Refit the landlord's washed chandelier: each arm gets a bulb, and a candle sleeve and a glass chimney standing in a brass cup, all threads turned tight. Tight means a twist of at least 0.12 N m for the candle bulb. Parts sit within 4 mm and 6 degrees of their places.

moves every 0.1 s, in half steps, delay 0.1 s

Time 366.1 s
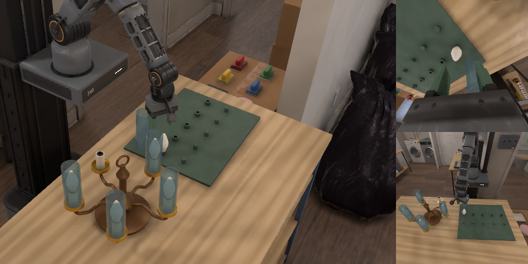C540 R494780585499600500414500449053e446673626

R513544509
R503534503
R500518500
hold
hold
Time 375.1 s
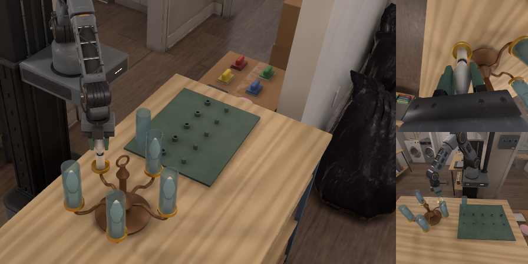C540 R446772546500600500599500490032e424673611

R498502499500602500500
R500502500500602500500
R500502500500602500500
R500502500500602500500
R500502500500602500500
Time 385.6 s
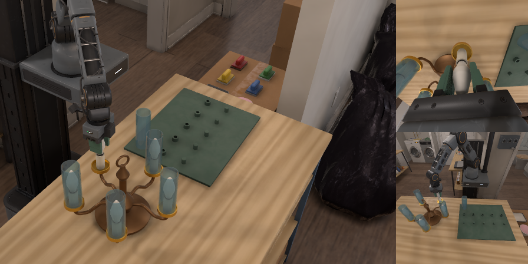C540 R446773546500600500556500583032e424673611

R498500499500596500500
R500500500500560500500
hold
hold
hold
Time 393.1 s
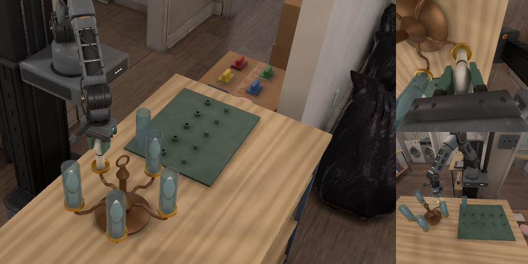C540 R446774546500600500409500542032e424673610

R500500500501538498500
R500500500501562498500
R500500500498588499500
R500500500500600500500
R500500500500602500500
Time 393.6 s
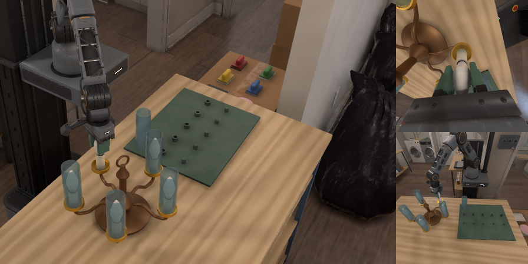C540 R446774546500600500453500588032e424673610

R500500500498602499500
R500500500500602500500
R500500500500602500500
R500500500498602499500
R500500500500604500500
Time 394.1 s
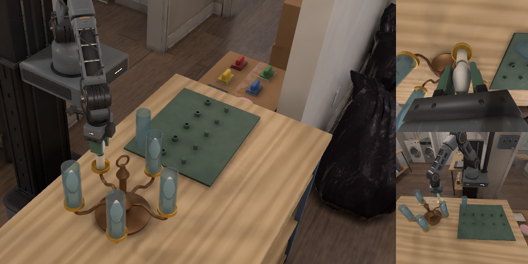C540 R446774546500600500547500588032e424673610

R500500500500596500500
R500500500500558500500
R500500500500520500500
hold
hold
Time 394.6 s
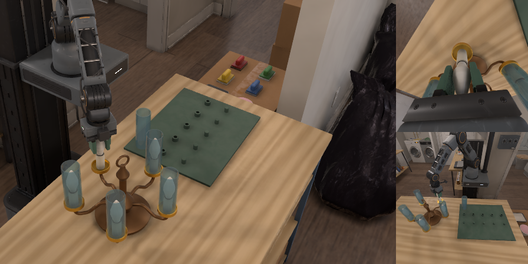C540 R446774546500600500587500549032e424673610

R500500500500500500510
R500500500500500500508
hold
hold
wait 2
R500500500500492500500
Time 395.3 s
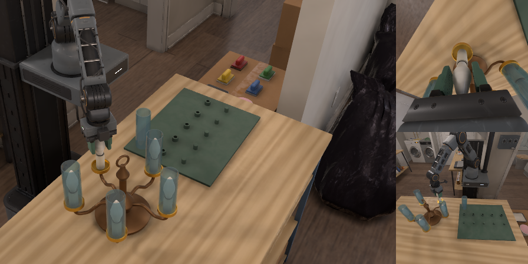C540 R446774546500600500587500549040e424673610

R500500500500460500500
R500500500500428500500
R500500500500414500500
R500498500500410500500
R500498500500410500500
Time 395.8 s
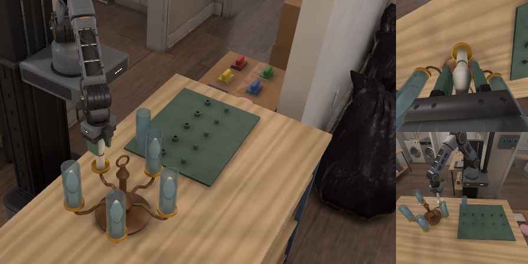C540 R446774546500600500556500583040e424673610

R500500500500410500500
R500500500500410500500
R500500500500410500500
R500500500500410500500
R500500500500410500500
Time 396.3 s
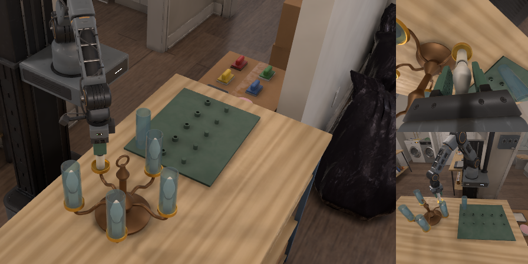C540 R446774546500600500464500593040e424673610

R500500500500410500500
R500500500500416500500
R498500499500450500500
R498500499500484500500
R500500500
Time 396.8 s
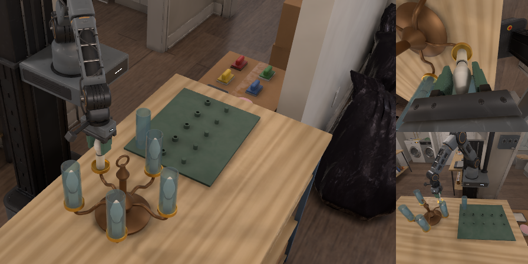C540 R446774546500600500415500552040e424673610

hold
R500500500500500500488
hold
hold
hold
hold
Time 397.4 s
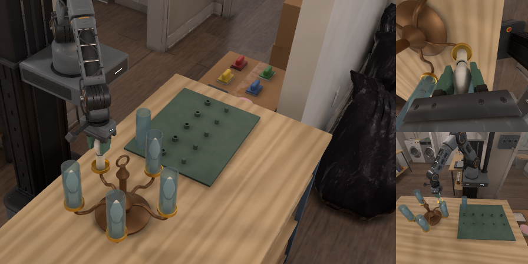C540 R446774546500600500414500551033e424673610

hold
R500500500500508500500
R500500500500540500500
R500500500500572500500
R500500500500586500500
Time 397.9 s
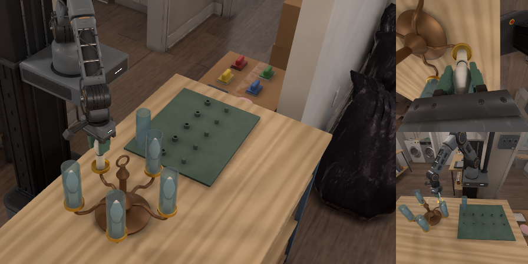C540 R446774546500600500433500574032e424673610

R500500500500590500500
R501500498500592500500
R501500498500586500500
R500500500500488500500
hold
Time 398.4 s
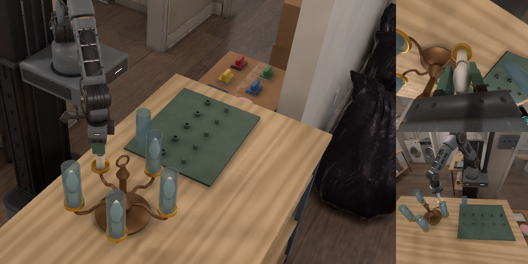C540 R446774546500600500481500598032e424673610

hold
hold
hold
R500500500500540500500
R500500500500574500500
R500500500500554500500
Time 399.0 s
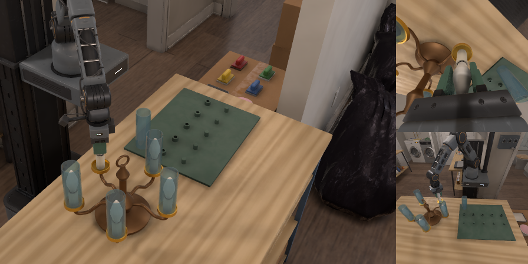C540 R446774546500600500486500599032e424673610

hold
hold
hold
R500500500500502500520
hold
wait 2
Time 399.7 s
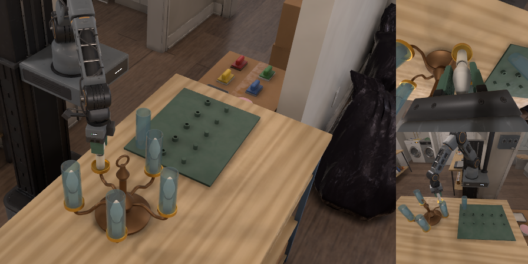C540 R446774546500600500509500600032e424673610

hold
hold
hold
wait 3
R500482500500500500517
R502462501
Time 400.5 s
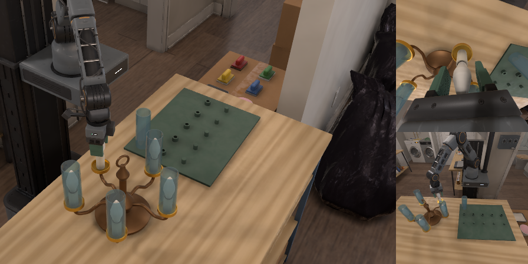C540 R446774547500600500510500600052e424673611

R505444507500496500500
R511434518500492500500
R522432535500488500500
R530438553500482500500
R540454567500474500500
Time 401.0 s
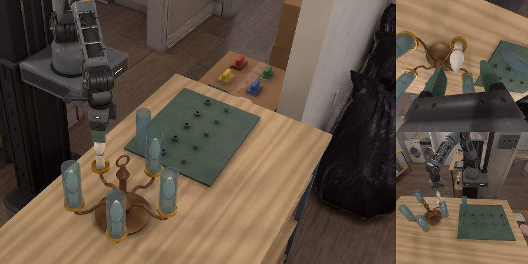C540 R450757552500600500502500600069e422665623

R546472578502468501500
R549488580503466500500
R548498579501466498500
R545506576500466500500
R546512575500466500500
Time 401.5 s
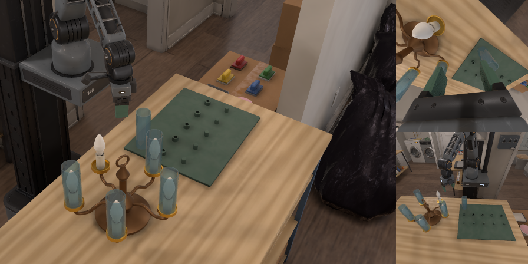C540 R462752573500600500472500596069e423659636

R544520574501466498500
R541530571503468500500
R540542564500470500500
R535554554500472500500
R522558538501480498500
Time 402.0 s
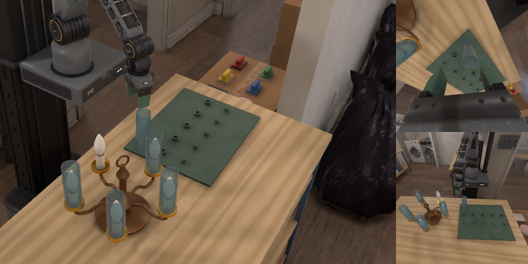C540 R474760592500600499444500583069e427659640

R511558521501490498500
R503548508
R503534503
R502516501
R500504500
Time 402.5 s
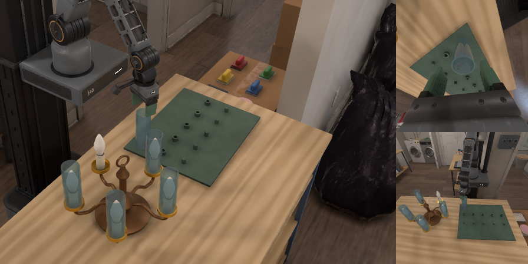C540 R477773597500600500438500579069e433662636

hold
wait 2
R500502500
R499508502
R499510504
R499510504
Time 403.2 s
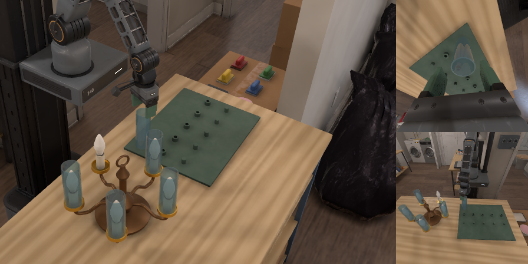C540 R477774597500600500438500579069e433663636

R500512503
R500512500
R500510500
R499510502
R500512500
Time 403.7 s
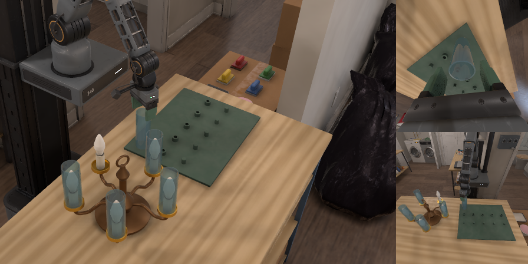C540 R477777597500600500438500579069e435664634

R500512500
R500510500
R500510500
R500510500
R500512500
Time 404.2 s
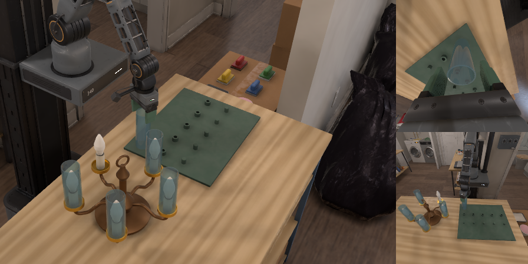C540 R477780597500600500438500579069e437665633

R500512500
R500510500
R500510500
R500512500
R500510500
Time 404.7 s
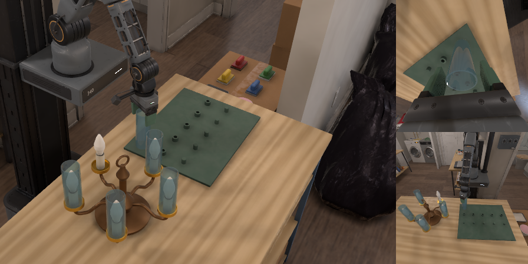C540 R477784597500600500438500579069e438666631

R500506500
hold
hold
hold
R500500500500500500477
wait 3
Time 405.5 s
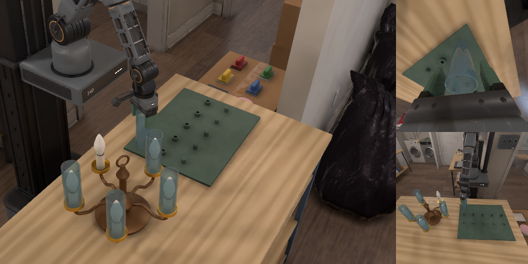C540 R477785597500600500438500579069e439667631

hold
hold
hold
hold
R498488499
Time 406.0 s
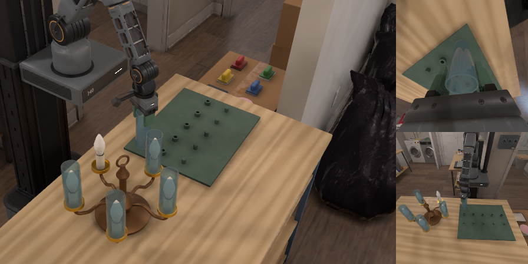C540 R477785597500600500438500579052e439667631

R500470497
R497448492500498500500
R490428484500494500500
R483416471500490500500
R475412459500486500500
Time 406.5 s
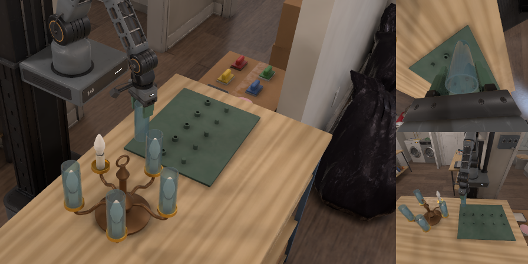C540 R475772595500600500436500577052e433663635

R471412448500482500500
R468414443499480502500
R465416440499478502500
R463420436500476500500
R462422432500474500500
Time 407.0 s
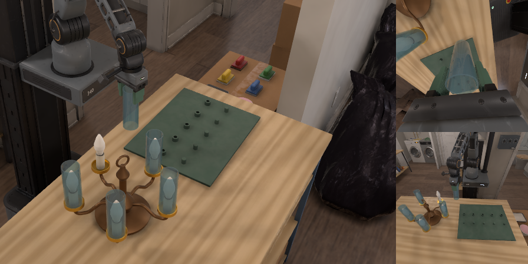C540 R466748580501600500422500563052e422658640

R460424430499472502500
R460428430499472502500
R459432429499472502500
R458438426499470502500
R457448425500468500500
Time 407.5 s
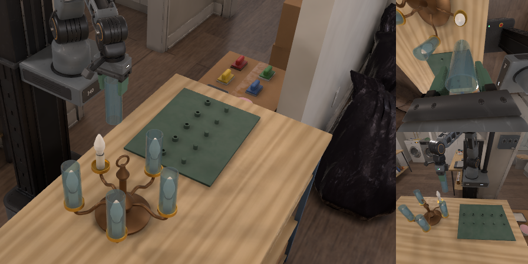C540 R455727561500600500408500540052e418659636

R460472433500470500500
R471502448499476502500
R482538469499484502500
R492574485
R498594496
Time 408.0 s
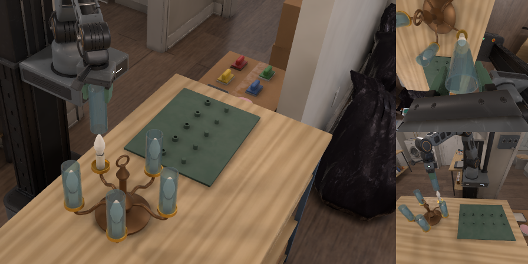C540 R446731546500600500402500519052e419663624

R500600500
R502594501
R502580501
R500562500
R499546502
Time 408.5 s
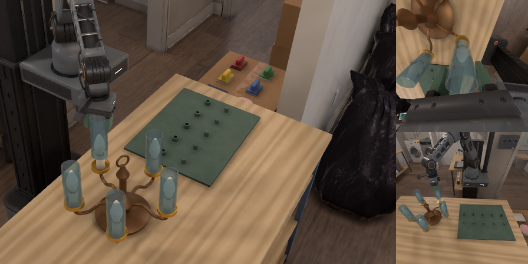C540 R446753546500600500402500519052e421667619

R499528502
R500510500
hold
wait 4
R500500500
hold
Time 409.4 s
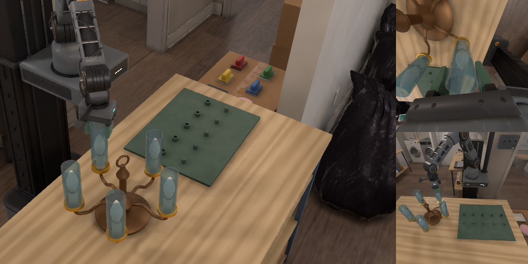C540 R446759546500600500402500519052e422668617

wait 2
R500502503
R500506503
R502508501
R502510501
R502510501
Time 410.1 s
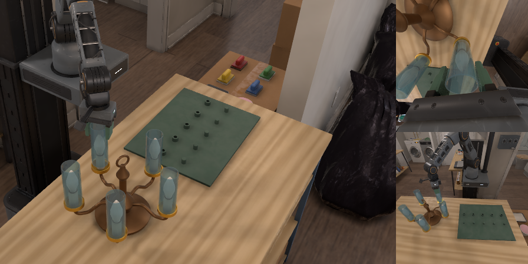C540 R446761547500600500402500519052e422669616

R500510503
R499510502
R500510500
R500510500
R500510500
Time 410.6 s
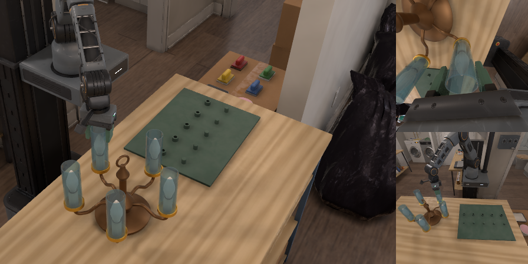C540 R446764547500600500402500519052e423669615

R500510500
R500508500
hold
R500498500
hold
hold
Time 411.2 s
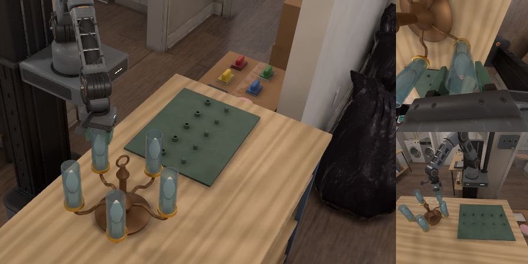C540 R446765547500600500402500519052e423670615

hold
hold
R500500500
R500500500500500500518
hold
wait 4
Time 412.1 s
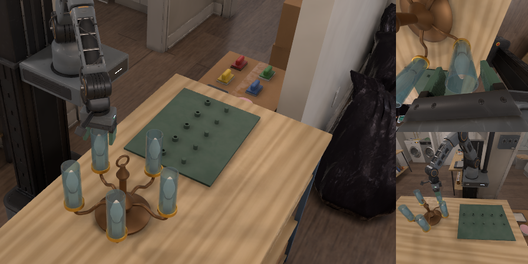C540 R446765547500600500402500519070e423670614

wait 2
R500484500
R500464500
R500446503
R500434503500498500500
R506426508
